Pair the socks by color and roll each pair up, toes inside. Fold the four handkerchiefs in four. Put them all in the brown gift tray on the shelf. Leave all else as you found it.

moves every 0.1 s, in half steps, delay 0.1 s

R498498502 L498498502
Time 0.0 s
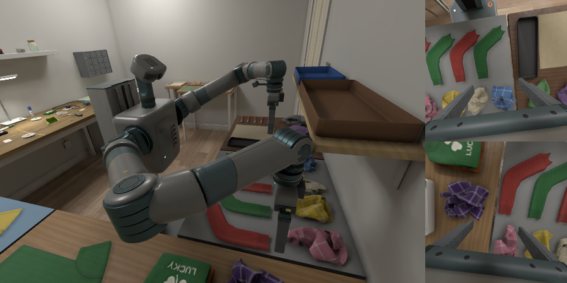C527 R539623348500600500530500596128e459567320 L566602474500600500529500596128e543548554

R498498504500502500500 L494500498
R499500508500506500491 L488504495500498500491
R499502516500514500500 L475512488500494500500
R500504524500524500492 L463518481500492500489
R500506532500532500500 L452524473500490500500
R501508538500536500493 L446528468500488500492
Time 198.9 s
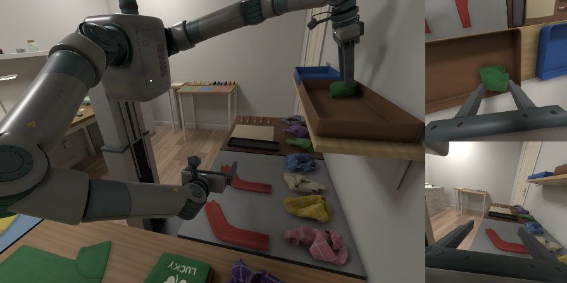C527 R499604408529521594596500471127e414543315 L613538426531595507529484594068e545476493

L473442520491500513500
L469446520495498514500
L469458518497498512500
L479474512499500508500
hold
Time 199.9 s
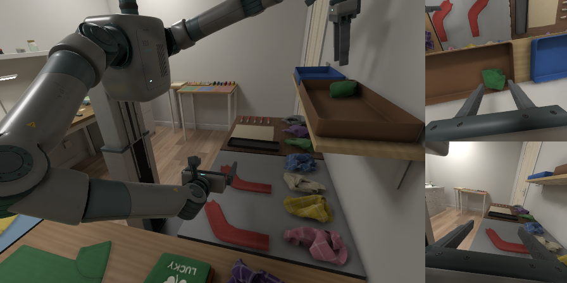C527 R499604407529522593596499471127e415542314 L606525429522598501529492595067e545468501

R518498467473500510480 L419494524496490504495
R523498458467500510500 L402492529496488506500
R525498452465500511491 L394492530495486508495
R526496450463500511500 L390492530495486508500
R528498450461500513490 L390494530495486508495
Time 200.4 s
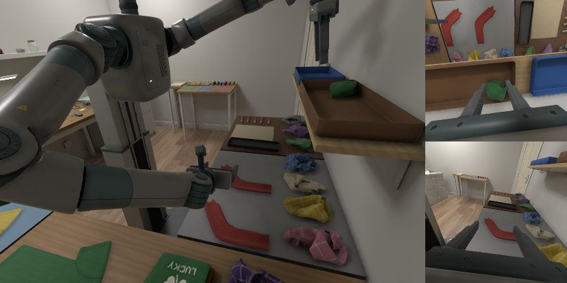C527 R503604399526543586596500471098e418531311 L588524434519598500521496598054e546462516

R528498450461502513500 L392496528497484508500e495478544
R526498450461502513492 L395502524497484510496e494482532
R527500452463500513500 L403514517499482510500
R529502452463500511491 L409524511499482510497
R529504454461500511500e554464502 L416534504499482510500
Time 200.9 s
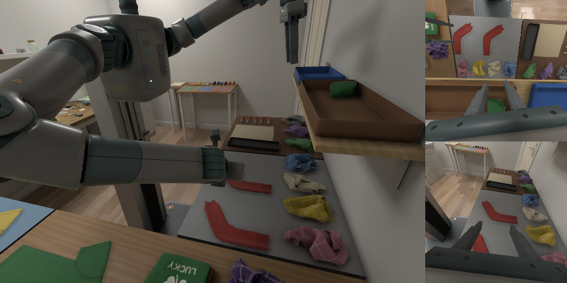C527 R510604387521568570596500471071e425521309 L565525439514599499509500600042e545458524

R529504454461500513491 L420536502499482510497
R529504454461500513500 L420538502501482508500
R529504454461500513492 L420538504501482508496
R529504454461500511500 L420540502501482508500
R529504456463500511493 L420542500499482508500e503508486
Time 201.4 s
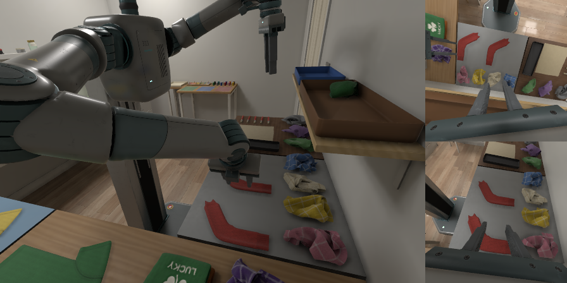C527 R517605377514587547596500471054e437514310 L548533438508600500495500600035e545460523

R527504460465500511500 L423550495499484508500e504512478
R527504464467500510495 L427560491499486508500e506518471
R528504468469500508500 L431576485498488506500
R526504472471500508495 L432586481500490504497
R524504474473500508500 L434592477500490504500
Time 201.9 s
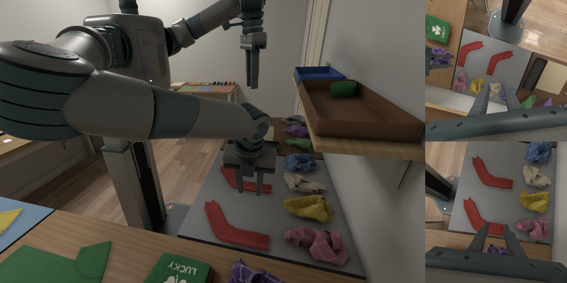C527 R523607368507597523596500471037e450511314 L532547436503600501484500599034e546464516

R524504474473500508496 L436592477498490504500
R522504476474500508500 L438590476498490504500
R523504478476500508500 L442582480498492502500
R517502485482500505500 L455566485498494502500e501536458
R511502489486500503500 L467544490498496502500
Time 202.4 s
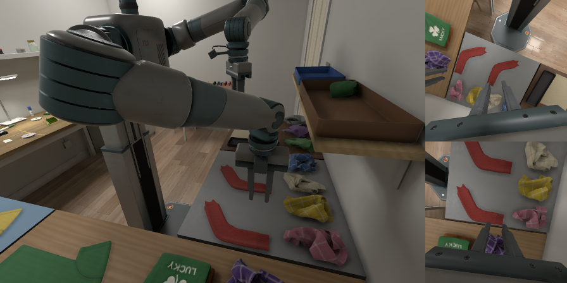C527 R529608362501600504596500471033e461509319 L519567430501600501477499597032e548474504

R504500496e521494511 L482522495
R500498500496500500497
L496500502
hold
R498498502
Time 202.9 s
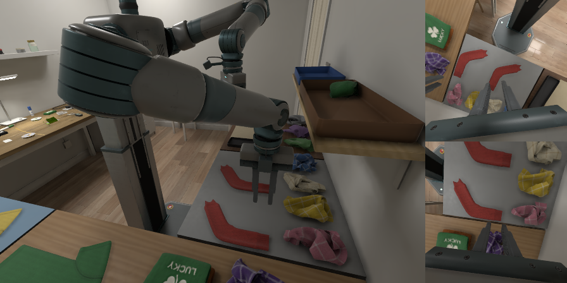C527 R530609361500600500596500470030e463508320 L515571429500600500475500597032e547475502

hold
hold
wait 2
R498506502e504510504 L498506504e500512500
R498518502e504524504 L498518504e500524500
R498534502e504540504 L498536504e500540500
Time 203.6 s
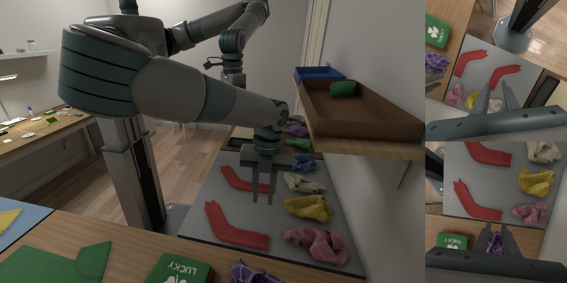C527 R530610360500600500596500471030e463509320 L515573429500600500475500597032e548477502

R500548502e504552504 L500550502e502554498
R500558502e506558504 L500560502e504562496
R498554502e506554504 L498554502e502556498
R498550504e506552504 L498550502e502554498
R498540504e504546502 L498542502e500548500
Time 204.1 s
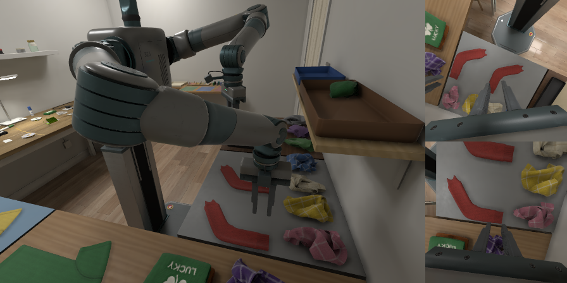C527 R530622360500600500596500471030e463520320 L516585429500600500475500597032e548488502

R498544504e504550502 L498544502e500552500
R498548502e504554502 L498548502e500554500
R498552502e504558502 L498552504e500558500
R500552500e504556502 L498552502e500558500
R500552502e504558502 L498554504e502560500
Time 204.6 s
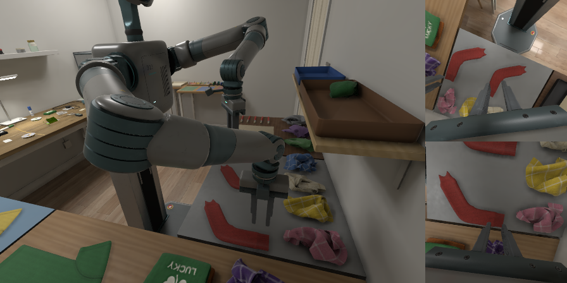C527 R530633360500600500596500471030e463532320 L516596429500600500475500597032e548499502

R498548502e504554502 L498550502e502556500
R498538502e502548502 L498540502e500548502
R498522502e502532500 L498522502e498532500
hold
hold
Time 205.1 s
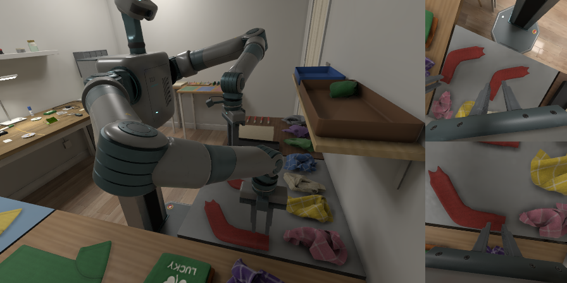C527 R530641360500600500596500470030e463540320 L516604429500600500475500597032e547508502

hold
hold
hold
L498502502
L494506498
R500498502 L487516491
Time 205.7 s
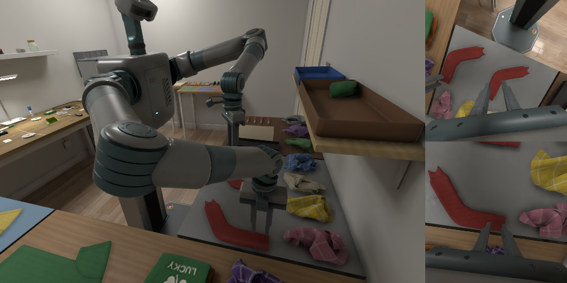C527 R530641360500600500596500471030e463540320 L515604429500600500475500597032e547508502

R502500502 L476532478
R504500500 L466546466
R504502500 L457558459
R504502498 L455564455
R504502500 L453566453
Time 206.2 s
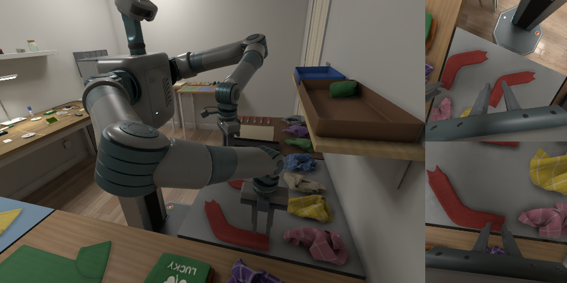C527 R531642360500600500596500470030e463540320 L509613422500600500475499597032e546513494

R504500500 L453566453
R504500502 L451566453
R506502500 L453566455498500498500
R508504499 L453568461
R512506497 L456572469e472550446
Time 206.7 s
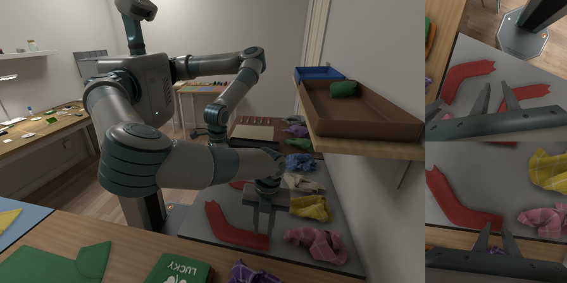C527 R532643359500600500596500471030e464541321 L498630411500600500475500597032e540527475

R514508497 L458574477
R516508497 L463572485
R514506497 L471556490
R510504499 L478538496
R504502500 L488518499
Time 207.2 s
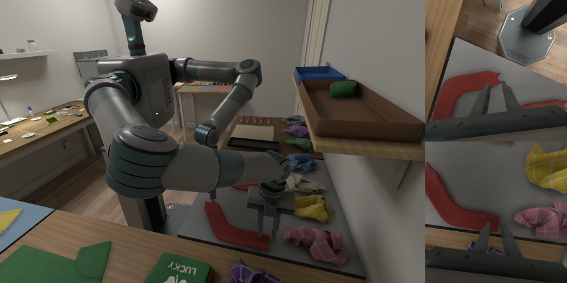C527 R535645358500600500596500471030e466543322 L491643407500600500475500597032e536536468

L494508502
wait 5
L500498502
hold
hold
R498500502 L500500502
R498504502 L500504502
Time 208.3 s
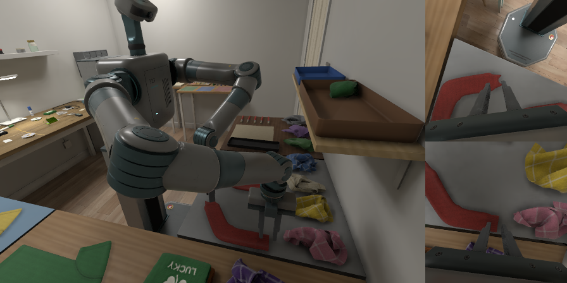C527 R536645358500600500596500471030e466543322 L490645406500600500475500597032e535538467

R498508502500500502500 L498510502
R498514502 L496514502498500500503
R498518504500500504500 L496518502e502526506
R496520504500500502503 L498518502496500500500e505530510
R498518502500500502500 L498520502e503532508
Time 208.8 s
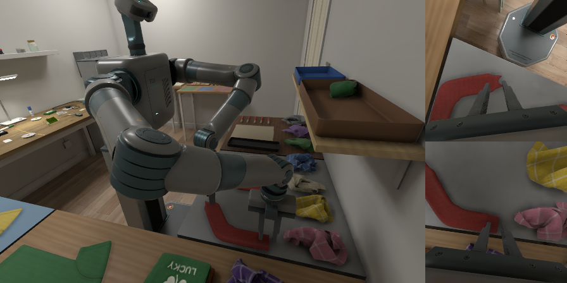C527 R535648358498600500596502470032e468545323 L490648406500600499475501597035e535542467

R498518502500500502500 L498518502
R498514502 L498514502498500498500
R498510502 L498508500
R498502502500500500500 L498504502
hold
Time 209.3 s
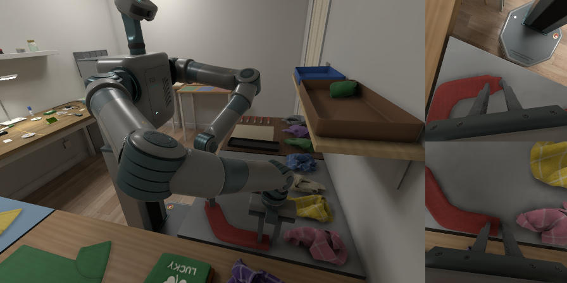C527 R535652358497600501595503470033e469547324 L490652406501600498475502597035e535545468

hold
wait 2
R498500500 L498500502
R498502500 L498502502
R498504500500500498500 L496504502500500502500
R500504502 L496504502
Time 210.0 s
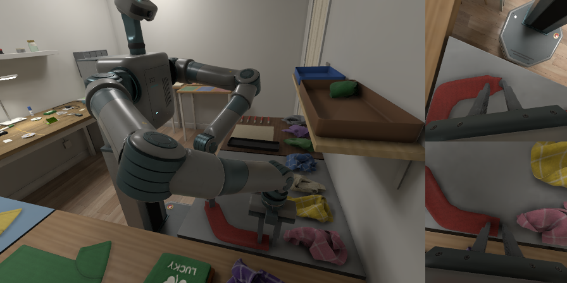C527 R535652358497600501595503470033e469547324 L490652406501600498475503597035e535545468

L498504502
hold
hold
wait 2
R496500502498500498497 L500498502502500500496
L500498500502500500490
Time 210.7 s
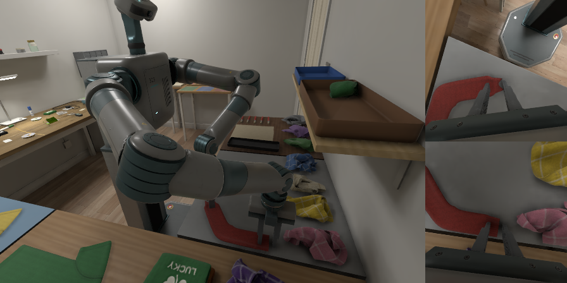C527 R535653358498600501596502470032e468547324 L490653406500600498475502597035e535546468

R492498505500500500495 L500498496
R492498505500500500490 L500498496500500498494
R492498505 L502498494e498510498
R492500505498500498494 L502498494500500498495e498518500
R492500505 L502500496502500500500e498518500
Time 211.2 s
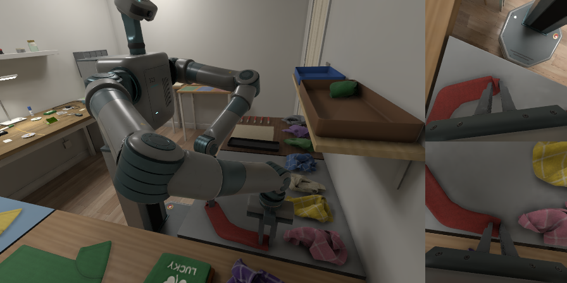C527 R534653359498600500596502470014e467547323 L490653405501600498475502597014e534547467

R492500505500500498496 L500498496504500500496e496510496
R492500505500500496500 L500500496504500502500
R492498503498500494497 L500498494506500502497
R490498503497500492500 L500500496506500502500
R492500503497500492497 L500498496506500502497
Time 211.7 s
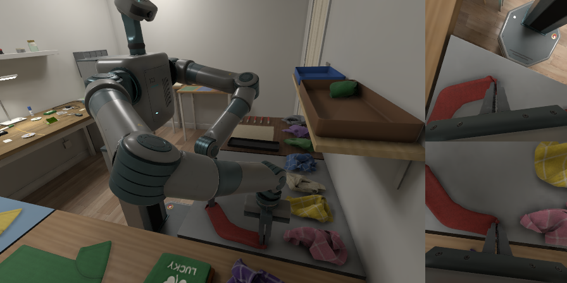C527 R533653359501600499596498470004e465547322 L490653404500600502475498597005e533548465

R492500505 L500500498506500502500
R494500504498500496504 L500498498504500502504
hold
L500500500500500500497
hold
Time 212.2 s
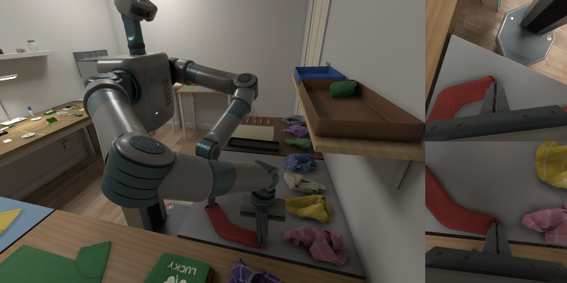C527 R532653359505600498595494471003e464547321 L490653403499600505475494597005e532549464

hold
L500498502500500500504
hold
hold
R498498502 L498498502500500500497
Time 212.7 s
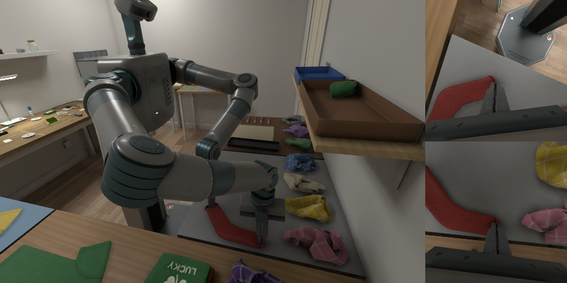C527 R532653359505600498595494471003e464547321 L491653403499600505475494597005e532549464

hold
L498498502500500500505
hold
L500498502500500500497
hold
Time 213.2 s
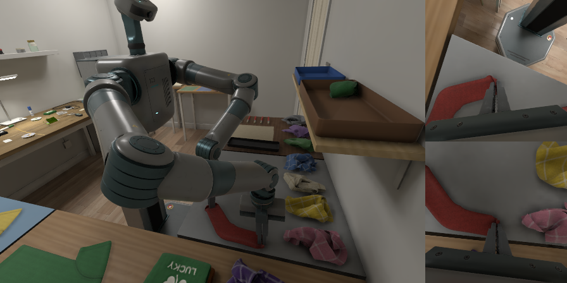C527 R532653359505600498595495471003e464547321 L491653403499600506475494597006e532549464

hold
hold
hold
R500498502500500500495
hold
hold
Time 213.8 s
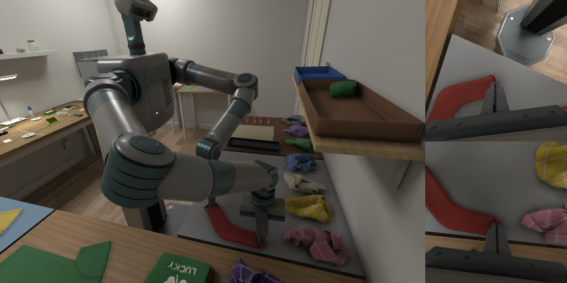C527 R532653359505600498595495471002e464547321 L491653403499600506475494597003e532549464

hold
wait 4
R498490502 L498490502498500500500
R498480504500500502500 L498480504496500498500
R498460506500500504500 L498462506494500498500
R501446510502500506500 L499448510494500498500
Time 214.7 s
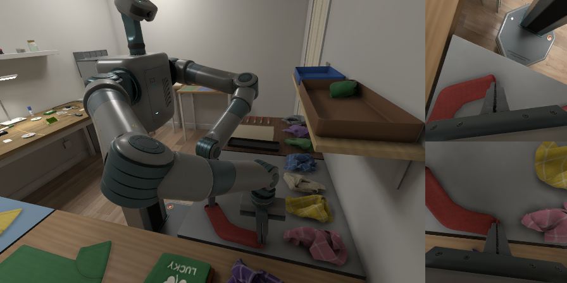C527 R532651359504600498595495470002e464546321 L491651403499600504475496597003e533547465

R503440518502500506500 L503442518494500498500
R506446530502500506500 L508446529494500498500
R511460547 L513460545
R516474561 L516474561
R521482571 L519484571
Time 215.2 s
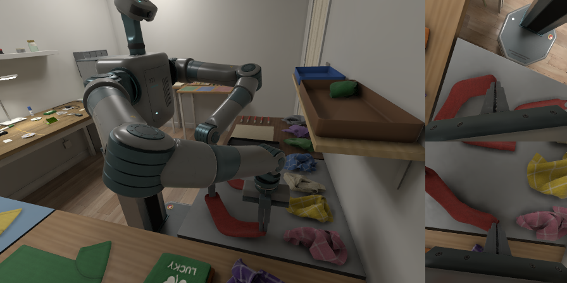C527 R533640365501600500596499470002e468541323 L492640409500600499475501597003e539538473

R521486573e553494534 L521488575
R521488575 L521490575
R521488575 L521490575
R519490575 L521490575e526484558
R521494573 L521494573e524482558
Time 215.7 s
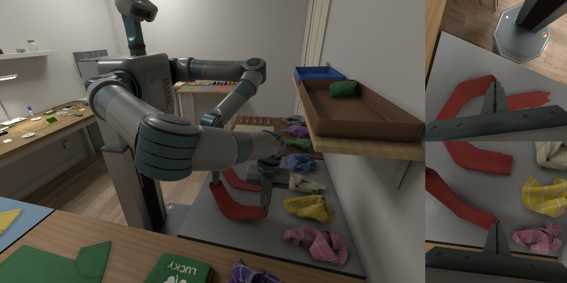C527 R538638381500600500596500470002e479540330 L497638425500600499475501597003e546535487

R519502573 L519502573
R519510573 L517510575
R519512575 L519514573
R519514575 L519516575
R519514575 L517516573
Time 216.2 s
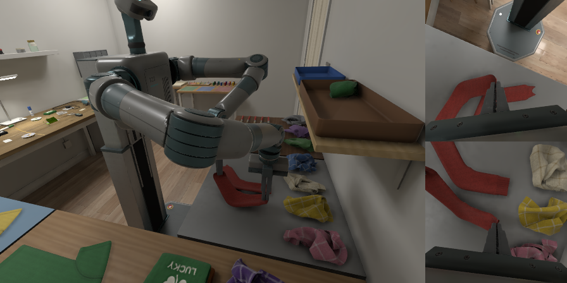C527 R543639397500600500596500470002e489542340 L502639440500600499475501597003e551534501

R517516573 L517516573
R517516573 L517518573
R519516571 L519518573e511506567
R519516569 L519516571e509504568
R517516565 L517514565e507500564
